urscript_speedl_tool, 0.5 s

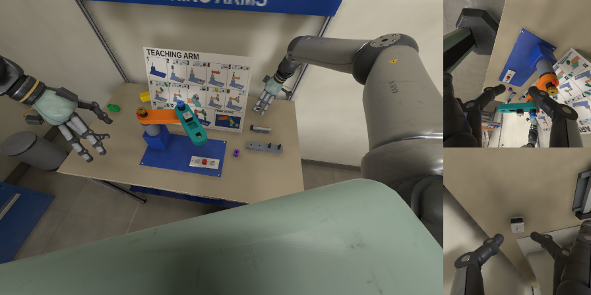R 218 592 642, -29 95 11, -38 -1 -93, 46, tips 0 -32 145, 23 102 129, 0 31 147, -23 102 129. L -351 374 289, 40 91 9, -22 0 98, 39, tips 0 29 145, 23 -102 129, 0 -28 147, -23 -100 132. Base. Camera 1483, 0 86 50, 100 0 0

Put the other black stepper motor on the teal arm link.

speedl(in_tool([0.001, 0.001, 0.024, 0.01, 0.00, -0.03]), a=5) # right
rq_move(162) # right
set_thumb([0.000, 0.000, 0.000]) # right
set_index([0.000, 0.000, 0.000]) # right
set_middle([0.000, 0.000, 0.000]) # right
set_ring([0.000, 0.000, 0.000]) # right
speedl(in_tool([-0.003, 0.000, 0.000, 0.00, 0.00, 0.00]), a=5) # left
rq_move(177) # left
set_thumb([0.000, 0.000, 0.000]) # left
set_index([0.000, 0.000, 0.000]) # left
set_middle([0.000, 0.000, 0.000]) # left
set_ring([0.000, 0.000, 0.000]) # left
set_base([0.000, 0.000, 0.000])
